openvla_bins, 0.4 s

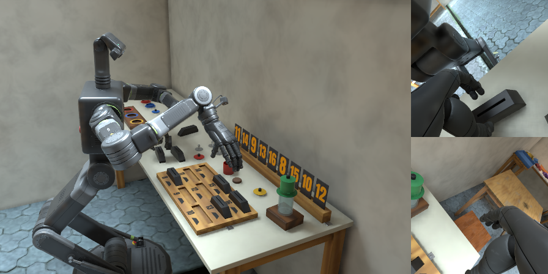R 68 78 1230, 1 92 40, 72 27 -64, 96, tips 15 -12 123, 21 106 124, 4 106 125, -13 107 122, -28 104 102. L -234 49 1877, 1 92 40, 95 -13 27, 48, tips 15 -15 124, 24 -78 125, 6 -78 125, -10 -40 66, -22 -39 59. Base. Camera 850, -1 -92 -40

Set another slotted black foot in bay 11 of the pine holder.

128 128 128 128 128 128 255 128 128 128 128 128 128 128 128 128 128 128 128 128 128 128 128 148 137 128 128 128 129 128 128 128 128 128 128 128 128 128 128 128 128 128 128 128 128 128 128
